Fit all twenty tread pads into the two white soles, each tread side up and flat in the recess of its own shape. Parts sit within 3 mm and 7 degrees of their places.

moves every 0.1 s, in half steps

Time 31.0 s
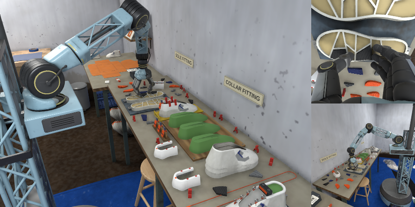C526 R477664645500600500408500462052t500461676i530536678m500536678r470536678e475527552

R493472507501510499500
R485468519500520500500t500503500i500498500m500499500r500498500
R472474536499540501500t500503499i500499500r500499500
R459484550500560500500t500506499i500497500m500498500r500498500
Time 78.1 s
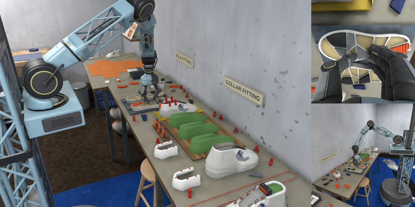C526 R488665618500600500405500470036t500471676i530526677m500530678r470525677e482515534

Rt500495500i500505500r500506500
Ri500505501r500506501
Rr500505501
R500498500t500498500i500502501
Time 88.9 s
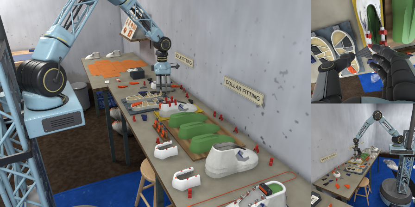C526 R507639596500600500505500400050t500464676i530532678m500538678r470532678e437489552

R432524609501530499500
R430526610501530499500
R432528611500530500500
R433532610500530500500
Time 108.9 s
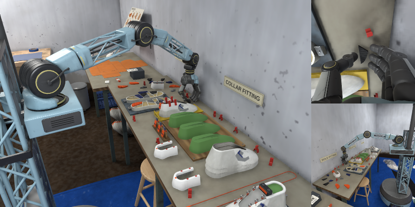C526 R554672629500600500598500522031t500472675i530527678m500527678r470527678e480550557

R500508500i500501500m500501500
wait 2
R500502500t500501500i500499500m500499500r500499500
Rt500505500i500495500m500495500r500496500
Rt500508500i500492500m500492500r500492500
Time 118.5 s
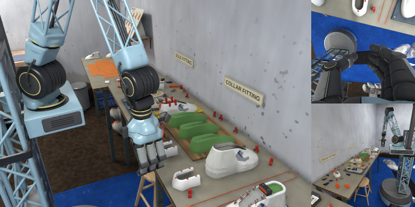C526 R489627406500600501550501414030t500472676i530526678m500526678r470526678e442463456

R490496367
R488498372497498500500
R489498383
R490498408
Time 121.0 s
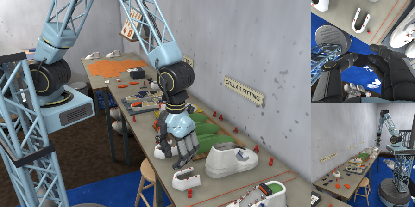C526 R516627419500600500576500435030t500472676i530526678m500526678r470526678e459469467

B511501569
B511501572
B511501575
B512501578
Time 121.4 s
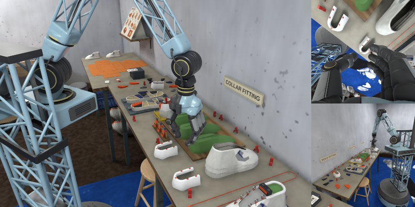C526 R527627452500600500588500453030t500472676i530526678m500526678r470526678e461469487

B513501580
B513501581
B513501583
R500498500 B513501584
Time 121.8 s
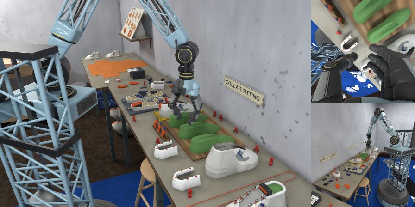C526 R531627491500600500597500474030t500472676i530526678m500526678r470526678e458469509

B513501585
B513501585
B513501585
B513501585
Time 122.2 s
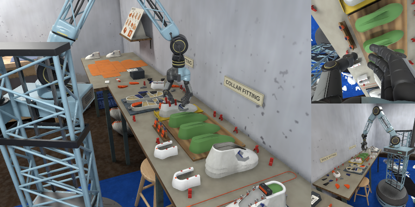C526 R525627531500600500600500499030t500472676i530526678m500526678r470526678e450469531

B513501584
B513501583
B513501581
B513501579
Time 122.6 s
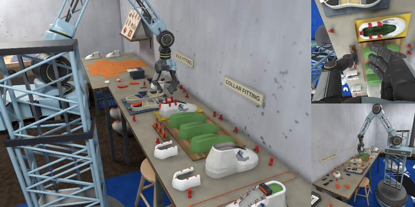C526 R510627568500600500597500523030t500472676i530526678m500526678r470526678e437469550

B512501577
B512501575
B511501572
B511501568
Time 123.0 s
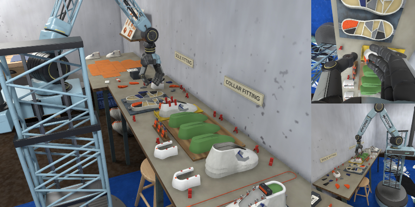C526 R489627597500600500590500544030t500472676i530526678m500526678r470526678e422469564

B510501565
B510501561
B509501557
B508501553
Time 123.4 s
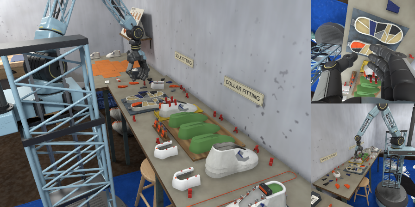C526 R467627618500600500581500559030t500472676i530526678m500526678r470526678e407469573

R501500499 B507501549
B507501544
B506501539
B505501533
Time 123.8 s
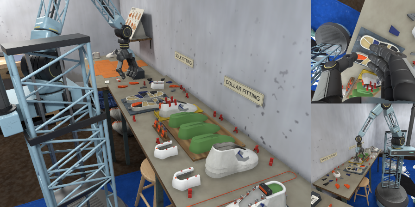C526 R450627630500600500572500569030t500472676i530526678m500526678r470526678e396469577

B504501528
R501500499 B504501523
B503501518
R501500499 B502501512
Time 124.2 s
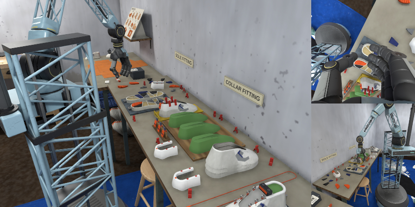C526 R439627635500600500567500574030t500472676i530526678m500526678r470526678e389469579

B500501507
B502501500
B508501491
B518500479
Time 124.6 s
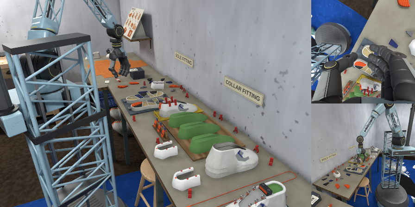C526 R438627636500600500567500574030t500472676i530526678m500526678r470526678e388469580

R499500501 B528500465
B538499452
R503500500 B546498441
B553497432
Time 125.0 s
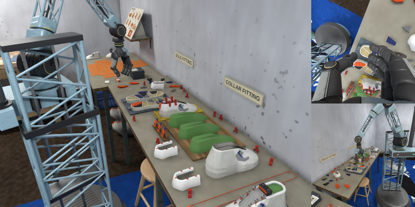C526 R443626640500600500574500567030t500472676i530526678m500526678r470526678e387469590

B558496427
B563495423
B567494420
B569494419
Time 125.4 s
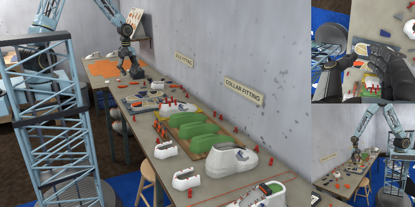C526 R454627644500600500587500550030t500472676i530526678m500526678r470526678e389469607

B569494420
R501500499 B567494423
B564494426
B560495433
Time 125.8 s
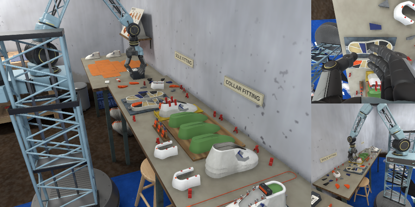C526 R466627646500600500596500529030t500472676i530526678m500526678r470526678e394469624

R500500500 B555496441
B548496449
B540497457
B530498468
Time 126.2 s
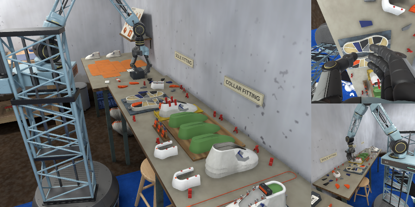C526 R475627647500600500599500514030t500472676i530526678m500526678r470526678e401469636

R499500501 B521498480
B511498489
hold
R499498499
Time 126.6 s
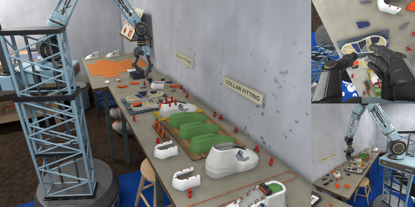C526 R477627648500600500600500509030t500472676i530526678m500526678r470526678e402469640

R499498499
hold
hold
hold
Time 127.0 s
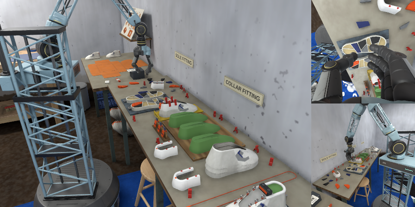C526 R477627648500600500600500509030t500472676i530526678m500526678r470526678e402469640

hold
hold
R500500503500502500500 B500500500
R494500519500512500500t500496500i500504500m500504500r500504500
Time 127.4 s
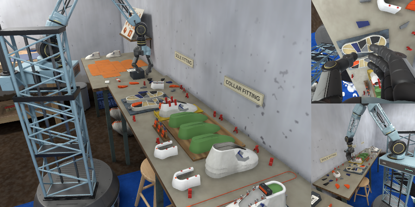C526 R477627648500600500600500509030t500472676i530526678m500526678r470526678e402469640

R486500539500524500500t500493500i500507500m500507500r500507500
R474506566500542500500
R468514587500558500500
R464520603500568500500
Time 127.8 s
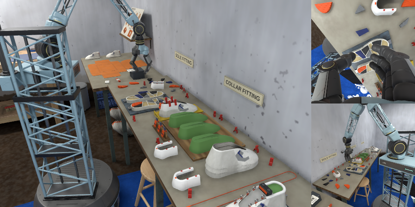C526 R473628660500600500598500480043t500466676i530532678m500532678r470532679e398471649

R463522610500572500500
R460528610500574500500
R460530610500574500500
R463536610500572500500
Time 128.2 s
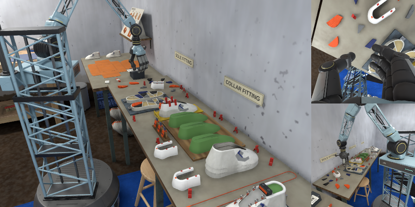C526 R465633683500600500575500434044t500465676i530533678m500533678r470532679e391477667

R463540607500570500500
R463548605501570499500
R464554600501568499500
R467566595501562499500
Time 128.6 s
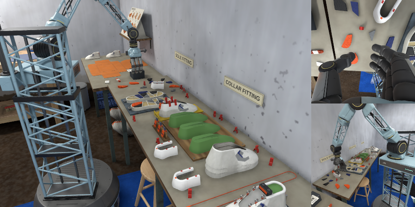C526 R457643705500600500533500406044t500465676i530533678m500533678r470533679e383488686

R472576586500556500500
R477586566500544500500
R483586547501532499500
R491570524501518499500
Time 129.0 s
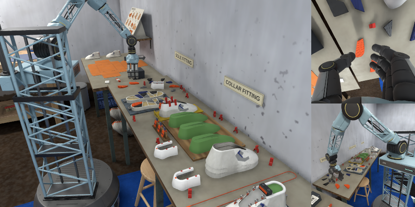C526 R452660720500600499500499400044t500465676i530533678m500533678r470533679e380503701

R497548509
R501524501
R500510500
R499502499
